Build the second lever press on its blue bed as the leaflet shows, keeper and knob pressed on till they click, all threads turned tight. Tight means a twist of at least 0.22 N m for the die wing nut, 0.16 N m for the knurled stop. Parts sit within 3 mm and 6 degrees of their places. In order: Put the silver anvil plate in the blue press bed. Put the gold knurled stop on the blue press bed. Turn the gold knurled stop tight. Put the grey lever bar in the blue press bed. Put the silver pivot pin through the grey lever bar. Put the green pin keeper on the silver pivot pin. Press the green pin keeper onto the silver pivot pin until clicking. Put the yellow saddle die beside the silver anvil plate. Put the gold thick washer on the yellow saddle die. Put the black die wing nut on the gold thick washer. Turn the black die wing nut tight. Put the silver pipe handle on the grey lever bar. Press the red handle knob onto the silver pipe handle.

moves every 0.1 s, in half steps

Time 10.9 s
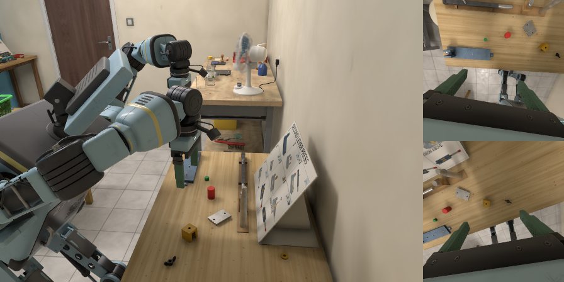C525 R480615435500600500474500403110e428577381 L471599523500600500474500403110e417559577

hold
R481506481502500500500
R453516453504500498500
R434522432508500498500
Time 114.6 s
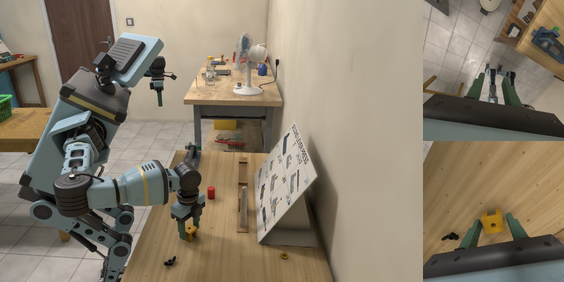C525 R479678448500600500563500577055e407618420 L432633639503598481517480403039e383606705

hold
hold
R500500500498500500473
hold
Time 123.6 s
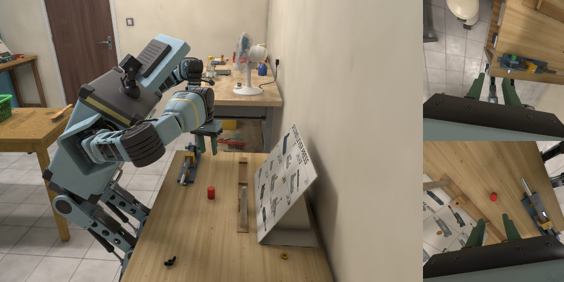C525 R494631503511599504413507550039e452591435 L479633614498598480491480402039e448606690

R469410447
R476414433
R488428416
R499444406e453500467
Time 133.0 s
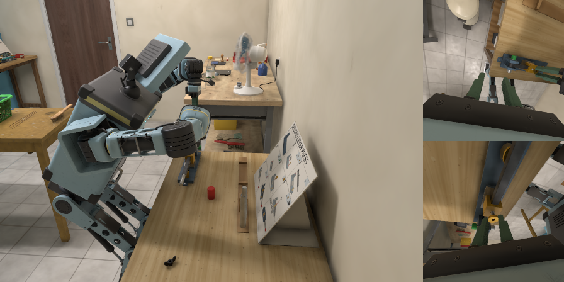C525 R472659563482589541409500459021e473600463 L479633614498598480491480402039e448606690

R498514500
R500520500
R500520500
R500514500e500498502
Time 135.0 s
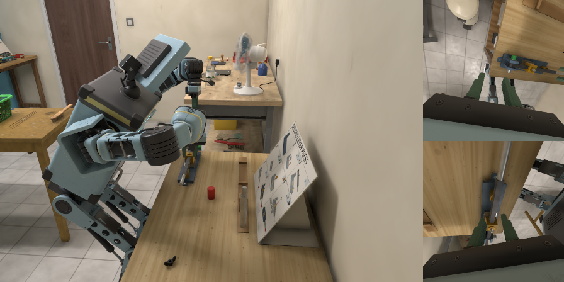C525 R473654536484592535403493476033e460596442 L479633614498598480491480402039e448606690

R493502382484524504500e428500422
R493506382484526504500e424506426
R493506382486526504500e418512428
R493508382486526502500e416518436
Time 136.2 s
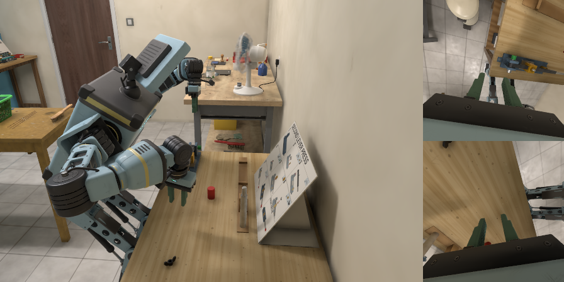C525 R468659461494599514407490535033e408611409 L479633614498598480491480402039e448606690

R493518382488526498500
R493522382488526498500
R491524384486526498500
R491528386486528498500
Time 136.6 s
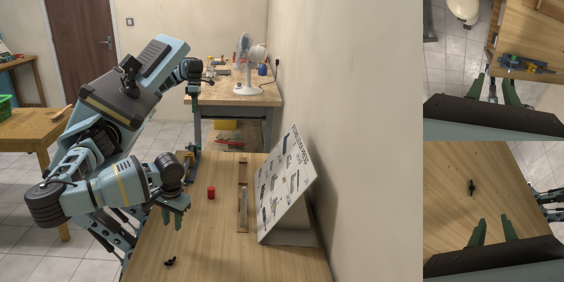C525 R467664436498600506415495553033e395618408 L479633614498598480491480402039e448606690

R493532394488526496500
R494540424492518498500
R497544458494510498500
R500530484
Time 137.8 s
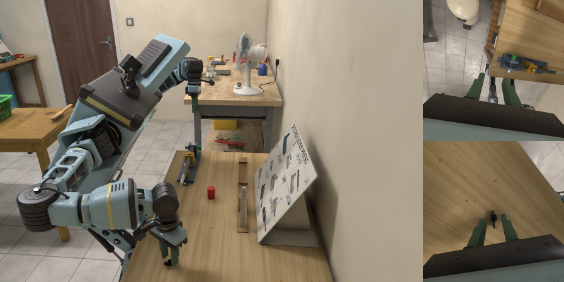C525 R466679420500600500424500565033e390621409 L479633614498598480491480402039e448606690

R500520500
hold
hold
hold
R500500500500500500475
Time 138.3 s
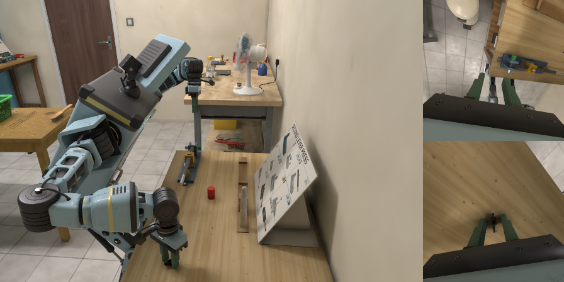C525 R466682420500600500424500565033e390621409 L479633614498598480491480402039e448606690

hold
hold
hold
hold
hold
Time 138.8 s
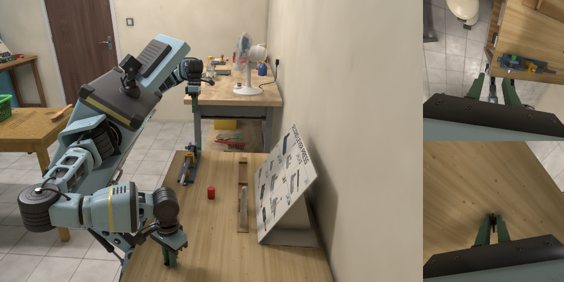C525 R466682420500600500424500565015e390621409 L479633614498598480491480402039e448606690

R500486508500494500500
R501458524500482500500
R503444554500464500500
R506446590500444500500
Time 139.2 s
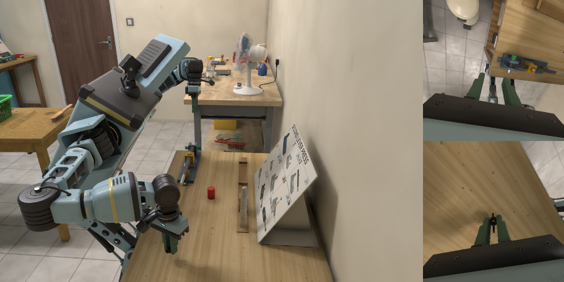C525 R467675425500600500416500554015e391620409 L479633614498598480491480402039e448606690

R507456616500432500500
R505462624500428502500
R506466628500426502500e574466504 Le498500500
R508470628502428500500e584456512
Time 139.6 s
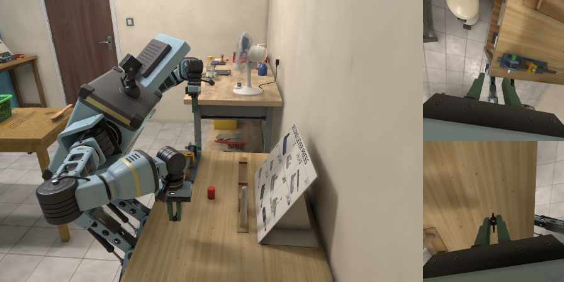C525 R468666451500600499400500504015e403615409 L479633614498598481491480402039e448606690

R508470628502428500500e595452517
R505474626502428502500e603452527
R508474628502428502500e609448537
R508476630502426500500e614444553
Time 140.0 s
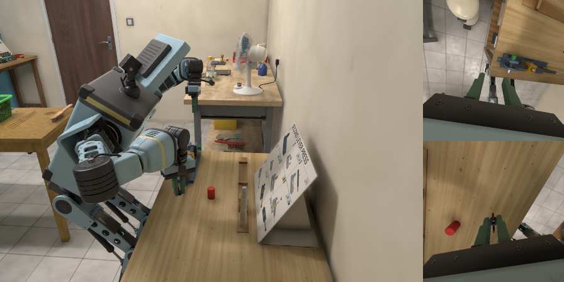C525 R469659482500600499416499447015e426604415 L479633614498598481491480402039e449606690

R508476630502426500500
R508476630502426500500
R508480630502428500500e607462591
R508480630502428500500e599466603
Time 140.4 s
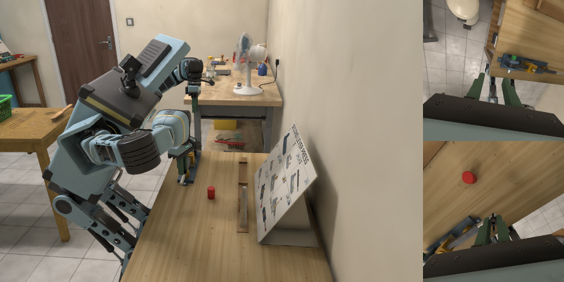C525 R470655506500600499450499413015e450594431 L479633614498598481491481402039e449606690

R508480630502428500500e589474610
R508482632502428500500e581484618
R508486632502428500500e569486622
R508488632502428500500
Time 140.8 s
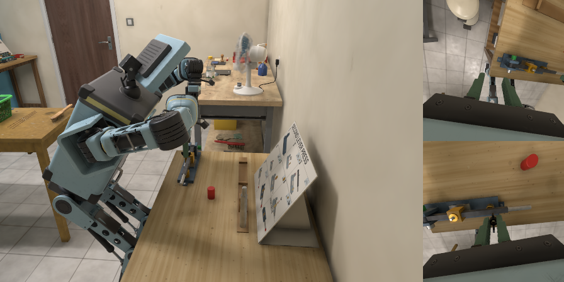C525 R471651537500600499509499400015e467590457 L479633614498598481491480402039e449606690

R505492626502430500500
R505498618502434500500
R507506594502446500500e523510591
R506518566500462500500e514512566
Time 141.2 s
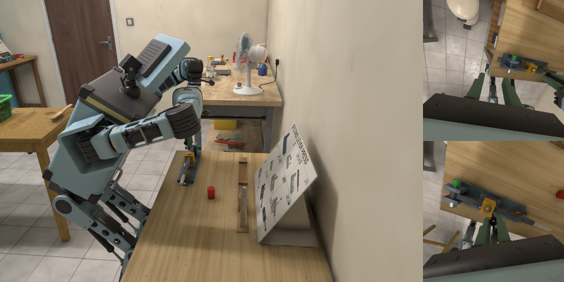C525 R472651560499600500551500414015e475592481 L479633614498598481491480402039e449606690

R503526536500478498500
R500528514
R502520502502498500500
R502510498
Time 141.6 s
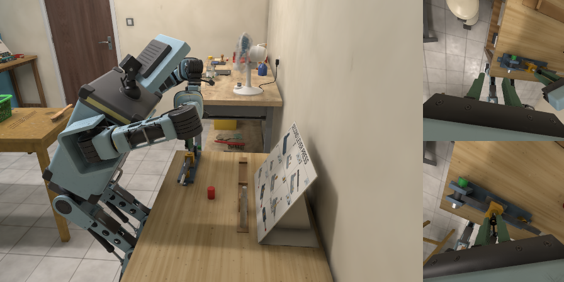C525 R472656563500600500557500418015e477595486 L479633614498598480491480402039e449606690

hold
R500500500
hold
R500502500
R500508500
R500512500
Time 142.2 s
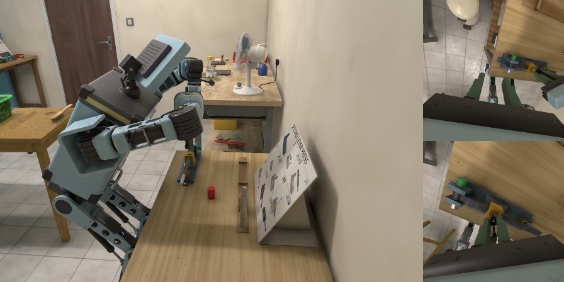C525 R472658563500600500557500418015e477595485 L479633614498598480491480402039e449606690

R500512500
R500510500
R500508500
R500508498
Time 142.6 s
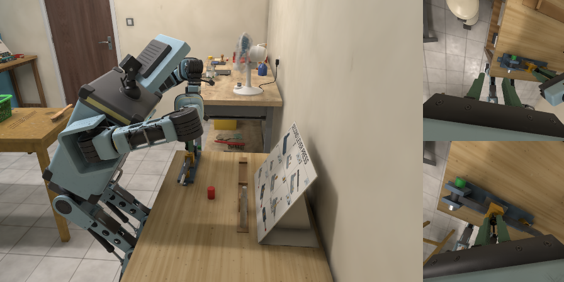C525 R472660563500600500557500418015e477597485 L479633614498598480491480402039e449606690

R500508498
R500510500
R500512500
R500510500
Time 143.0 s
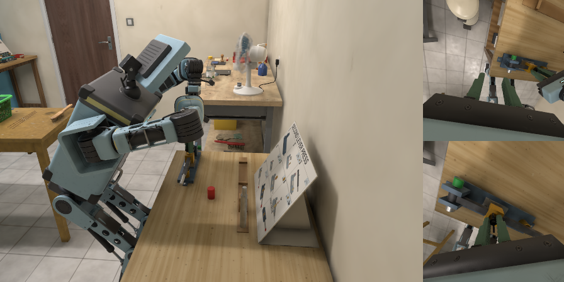C525 R472662562500600500557500418015e478598485 L479633614498598480491480402039e449606690

hold
hold
R500504500500546500500
R500504500500590500500e494478504
R500504500500608500500
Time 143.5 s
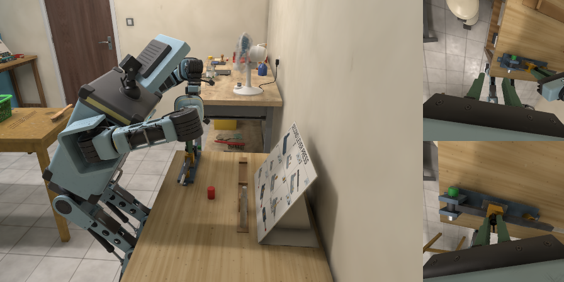C525 R472662562500600500528500404015e477596486 L479633614498598480491480402039e449606690

R500502498500610500500
R500502498500610500500
R500502498500610500500e492474504
R500502498500612500500
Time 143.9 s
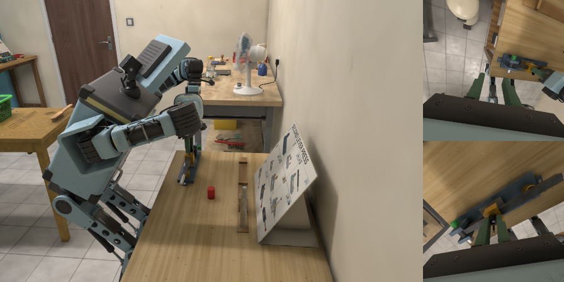C525 R472662562500600500458500409015e476591486 L479633614498598480491480402039e449606690

R500502498500612500500e490472504
R500502498500610500500
R500502498500610500500e488470506
R500500498500612500500
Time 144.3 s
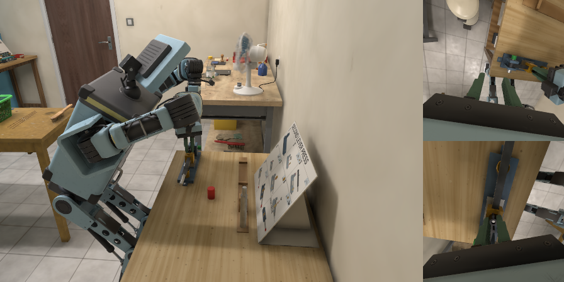C525 R472662562500600500403500478015e474585488 L479633614498598480491480402039e449606690

R498500498500612500500e484464510
R498500498500610500500
R498500498500610500500
R498500498500610500500e480464515
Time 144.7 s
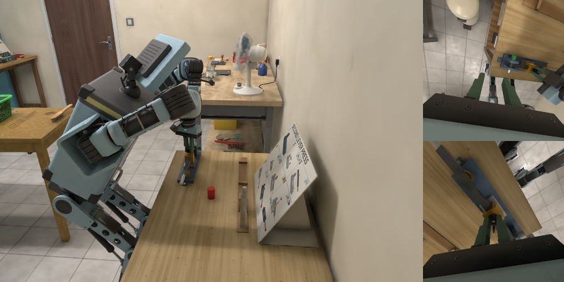C525 R472662562500600500418500557014e471579490 L479633614498598480491480402039e449606690

R498500500500610500500
R498498500500612500500
R498498500500612502500e475462521
R498498500500608502500
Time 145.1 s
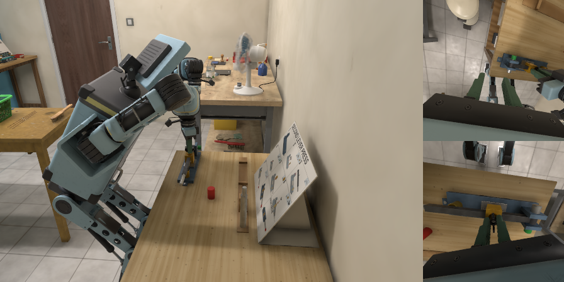C525 R472662562500600500485500599014e466571494 L479633614498598480491480402039e449606690

R498498500500610500500
R498498500500608500500
R498498502500604500500e482480516
R498498502500602500500e490488510
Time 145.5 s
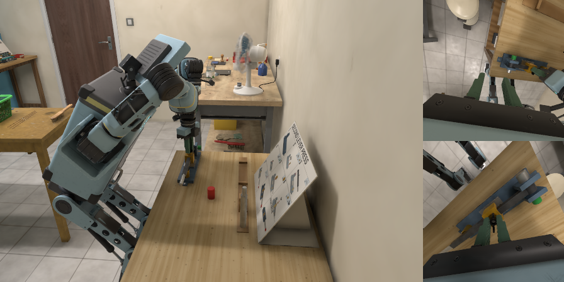C525 R472662562500600499561500579014e461564499 L479633614498598480491480402039e449606690

R498496502502600500500e490490508
R498496502500568500500
R498496502500528500500
hold
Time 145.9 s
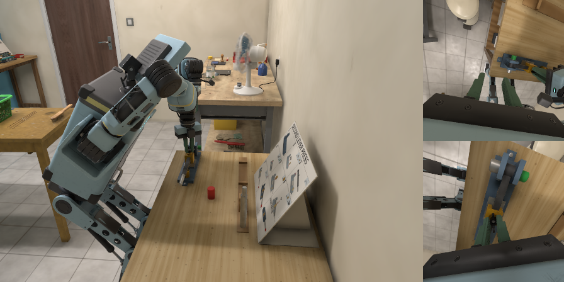C525 R472662562501600499591500540014e459563501 L479633614498598480491480402039e449606690

hold
R500496502500500502536
hold
hold
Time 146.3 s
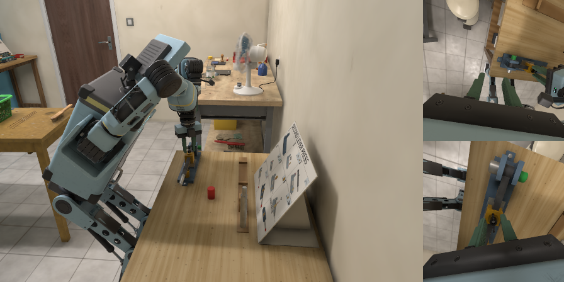C525 R472662563500600499592500540037e459563501 L479633614498598480491480402039e449606690

R500502498
R500502498500496500500
R498502498500460500500e537540467
R498502498500414500500e574594434
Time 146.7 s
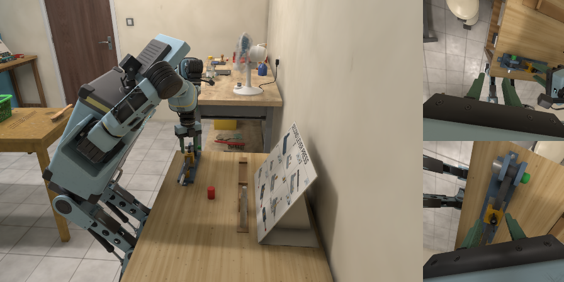C525 R471662563500600499586501551050e462566498 L478633614498598480491480402039e449606690

R502502498500388500500e572608438
R504502498500382500500
R500500500500382498500
R498500500500380498500
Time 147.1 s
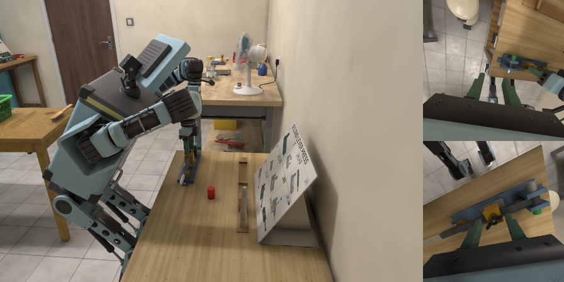C525 R472662562500600500518500598050e473583489 L479633614498598480491480402039e449606690

R500500500500382500500
R502500500500382502500
R502502500500382500500e510526494
R500502500500382500500
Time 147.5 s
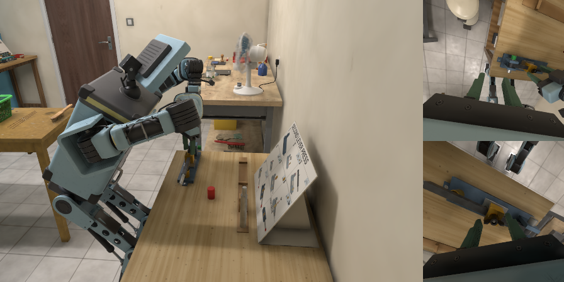C525 R472662562500600500436500576050e475590487 L479633614498598480491480402039e449606690

R500500500500382500500
R500500500500382500500
R500500500500382500500
R500500500500380500500e504516498
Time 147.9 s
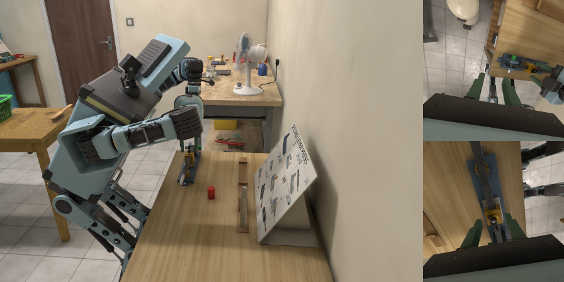C525 R472662562500600500400500499050e477596486 L479633614498598480491480402039e449606690

R500502500500380500500
R500500500500380500500
R500500500500380500500
R502500500500382500500
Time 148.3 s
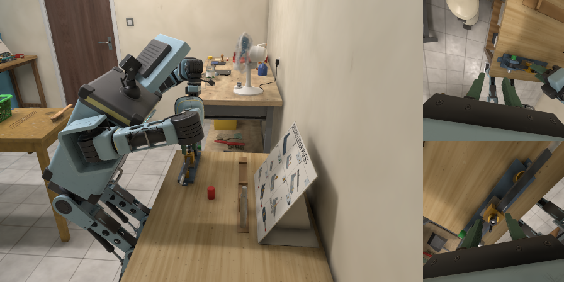C525 R472662562500600500438500422050e478601485 L479633614498598480491480402039e449606690

R500500500500382500500e504518498
R500500500500380500500
R500502500500380500500
R500502500500382500500
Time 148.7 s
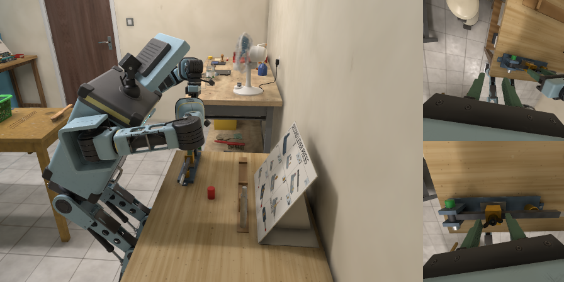C525 R472662562500600500521500402050e479605485 L479633614498598481491480402039e448606690

R500500502500380500500e502508502
R500500502500382498500
R498500500500380498500
R498498500500384500500
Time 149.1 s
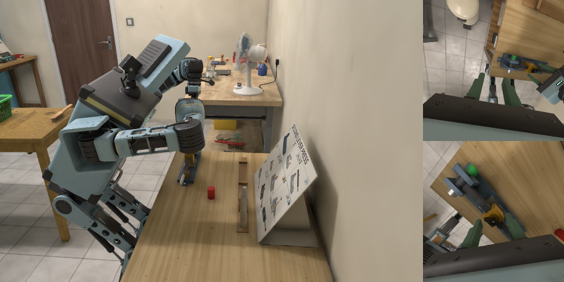C525 R472662563500600500589500455050e480608485 L479633614498598480491480402039e449606690

R500500500498420500500
hold
R500500500500494500500
hold
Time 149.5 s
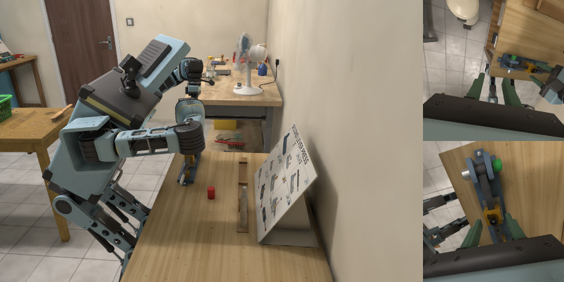C525 R472662563500600500599500489050e480609485 L479633614498598480491480402039e449606690

hold
R500500500500502500460
R500500500500502500460
R500500500500500500464
